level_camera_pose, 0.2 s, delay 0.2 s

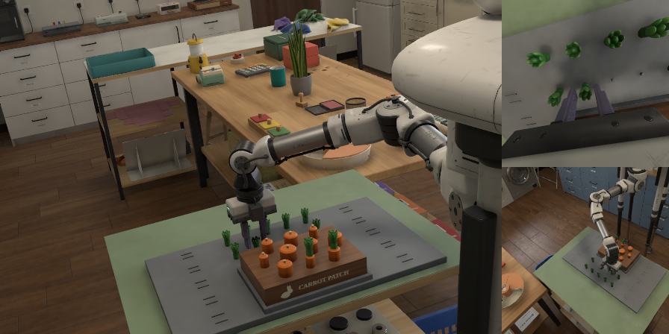R -76 733 1246, 0 100 0, 94 0 34, 32. Base. Camera 784, -5 39 92, 99 12 0
R481683561500600500594500534032 B500500500

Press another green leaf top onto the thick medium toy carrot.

R481686562500600500594500534014
